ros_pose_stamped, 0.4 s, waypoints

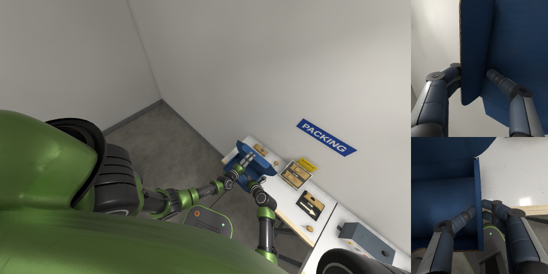R 413 -195 59, 46 -21 -87, -44 -90 -1, 4, tips 0 -11 145, 12 10 146, -12 10 146. L 523 -117 210, 78 -41 48, 42 -23 -88, 26, tips 0 22 146, 12 -21 147, -12 -21 146. Base. Camera 96 24 964, 50 19 -84, 35 -94 0
right_pose: {position: {x: 0.4134, y: -0.1955, z: 0.0590}, orientation: {x: 0.940, y: -0.219, z: 0.254, w: 0.053}}
right_gripper: {position: 0.0041}
right_thumb: {thumb_x: 0.0000, thumb_y: -0.0110, thumb_z: 0.1451}
right_index: {index_x: 0.0115, index_y: 0.0104, index_z: 0.1459}
right_middle: {middle_x: -0.0115, middle_y: 0.0101, middle_z: 0.1458}
left_pose: {position: {x: 0.5234, y: -0.1168, z: 0.2099}, orientation: {x: -0.266, y: 0.437, z: -0.738, w: 0.439}}
left_gripper: {position: 0.0260}
left_thumb: {thumb_x: 0.0000, thumb_y: 0.0220, thumb_z: 0.1456}
left_index: {index_x: 0.0115, index_y: -0.0210, index_z: 0.1465}
left_middle: {middle_x: -0.0115, middle_y: -0.0213, middle_z: 0.1463}
base: {forward: 0.0000, left: 0.0000, turn_left: 0.000}

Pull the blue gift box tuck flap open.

right_pose: {position: {x: 0.4141, y: -0.1950, z: 0.0579}, orientation: {x: 0.943, y: -0.227, z: 0.238, w: 0.056}}
right_gripper: {position: 0.0000}
right_thumb: {thumb_x: 0.0000, thumb_y: 0.0038, thumb_z: 0.1382}
right_index: {index_x: 0.0115, index_y: -0.0022, index_z: 0.1403}
right_middle: {middle_x: -0.0115, middle_y: -0.0003, middle_z: 0.1418}
left_pose: {position: {x: 0.5171, y: -0.1144, z: 0.1761}, orientation: {x: -0.293, y: 0.485, z: -0.705, w: 0.427}}
left_gripper: {position: 0.0133}
left_thumb: {thumb_x: 0.0000, thumb_y: 0.0222, thumb_z: 0.1456}
left_index: {index_x: 0.0115, index_y: -0.0184, index_z: 0.1455}
left_middle: {middle_x: -0.0115, middle_y: -0.0186, middle_z: 0.1462}
base: {forward: -0.0001, left: 0.0001, turn_left: 0.000}
